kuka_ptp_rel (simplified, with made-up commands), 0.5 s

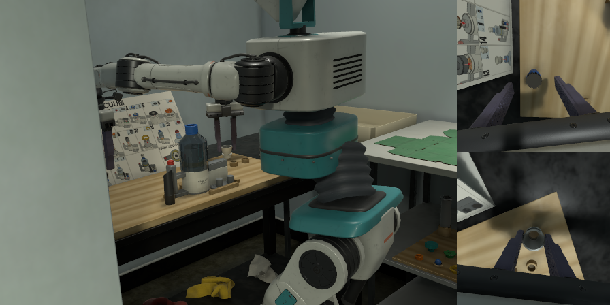R joints 96 42 -109 89 -85 75 -92, 511 -242 66, 0 0 -100, -67 -74 0, 42. L joints 94 16 -105 38 103 -85 -71, 639 222 112, 0 0 -100, -100 3 0, 83. Torso joints 294. Base. Camera -576 1148 512, 59 -76 -25, -80 -60 -6

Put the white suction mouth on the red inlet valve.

R: PTP_REL {A1 7.80, A2 -4.62, A3 3.15, A4 5.67, A5 5.62, A6 6.71, A7 9.45}
R: GRIP(32.4)
L: PTP_REL {A1 -0.06, A2 -0.13, A3 0.00, A4 -0.24, A5 0.00, A6 -0.02, A7 -0.10}
